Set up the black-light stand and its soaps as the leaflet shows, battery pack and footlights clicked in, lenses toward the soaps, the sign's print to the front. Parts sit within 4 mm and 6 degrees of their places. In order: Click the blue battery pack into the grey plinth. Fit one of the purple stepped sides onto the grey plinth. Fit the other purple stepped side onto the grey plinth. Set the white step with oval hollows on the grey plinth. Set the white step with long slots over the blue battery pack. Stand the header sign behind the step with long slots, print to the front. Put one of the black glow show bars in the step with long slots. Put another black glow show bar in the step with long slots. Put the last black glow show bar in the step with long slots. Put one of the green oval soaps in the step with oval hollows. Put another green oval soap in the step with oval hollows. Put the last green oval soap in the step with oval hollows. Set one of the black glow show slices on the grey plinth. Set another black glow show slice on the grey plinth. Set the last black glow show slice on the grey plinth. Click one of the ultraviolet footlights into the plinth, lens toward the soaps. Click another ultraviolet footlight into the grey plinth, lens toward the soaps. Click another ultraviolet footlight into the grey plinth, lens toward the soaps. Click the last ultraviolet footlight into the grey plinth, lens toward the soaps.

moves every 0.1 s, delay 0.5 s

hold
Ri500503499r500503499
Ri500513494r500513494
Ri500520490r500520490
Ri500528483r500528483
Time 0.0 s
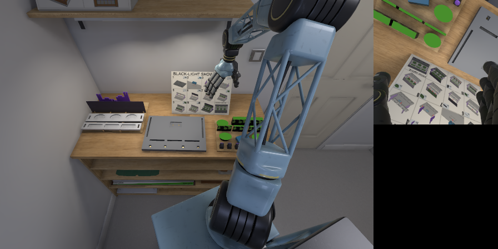C550 R549657445500600501407500462152t500408676i530590678m500590678r470590678e555529346

Ri500522485r500522485
Ri500512491r500512491
Ri500506495r500506495
Ri500503497r500503497
hold
R508502497t500504500m500497500
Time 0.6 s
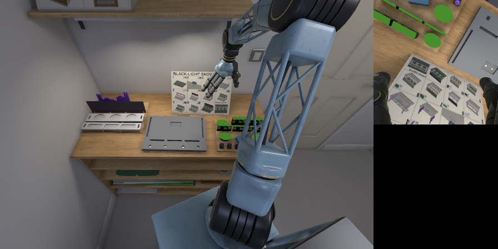C550 R549657445500600501407500462152t500407676i530615665m500590678r470615665e555529346

R522507493t500507500m500493500
R538511488501497501500t500510500m500490500
R550515484501493502500t500510500m500490500
R557517482502491502500t500510499m500490499
R560518481502491502500t500508499m500490499
R560518480502492502500t500507500m500489500
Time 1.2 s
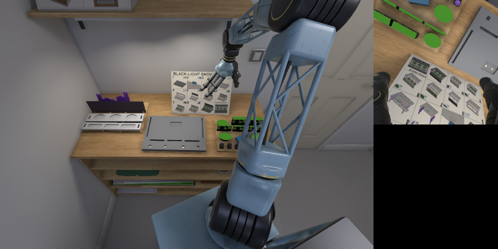C550 R550657445500600501407501462152t500408676i530621660m500589678r470621660e556529345

R560518480502492502500t500506500m500489500
R560519481502492502500t500507500m500489500
R561518481502492502500t500507500m500489500
R560518481502491502500t500508499m500495500
R558517481502491501500t500508499m500495500
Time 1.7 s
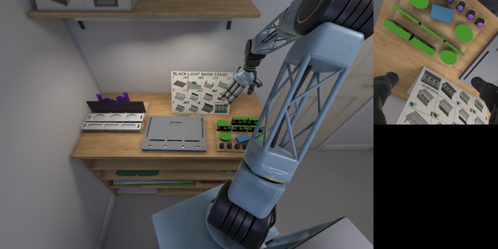C550 R576665437497600503413499451126t500423676i530621660m500573678r470621660e569530340

R550515484502493501500t500509500m500496500
R539512487t500509500
R524508492t500502501i500503497m500492500r500503497
R510503497t500515500i500500499m500472497r500500499
Rt500499500i500504497m500501500r500504497
